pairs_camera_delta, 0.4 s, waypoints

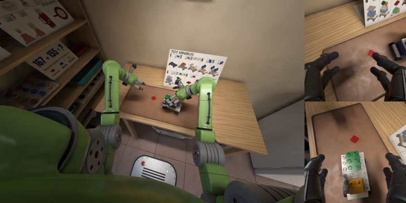R 131 -35 711, -51 17 84, 55 -69 47, 126, tips 19 -74 147, 18 74 146, -18 74 147, -18 -74 147. L -97 -128 721, 38 10 92, 76 54 -37, 72, tips 18 44 147, 18 -44 147, -18 -44 146, -18 44 147. Base. Head 15 56. Camera 697, 0 -56 -83

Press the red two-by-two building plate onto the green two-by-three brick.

R: position x=-46 y=-27 z=+19 rotation rx=-1.9 ry=+9.8 rz=+9.3 thumb thumb_x=+0 thumb_y=+3 thumb_z=+0 index index_x=+0 index_y=-3 index_z=+0 middle middle_x=+0 middle_y=-2 middle_z=+0 ring ring_x=+0 ring_y=+3 ring_z=+0 | L: position x=-26 y=-4 z=+3 rotation rx=-0.1 ry=-1.9 rz=-2.1 grip=+1 thumb thumb_x=+0 thumb_y=+0 thumb_z=+0 index index_x=+0 index_y=+0 index_z=+0 middle middle_x=+0 middle_y=+0 middle_z=+0 ring ring_x=+0 ring_y=+0 ring_z=+0 | base forward=+0 left=+0 turn_left=+0.0 | head pan=+0.1 tilt=+0.0
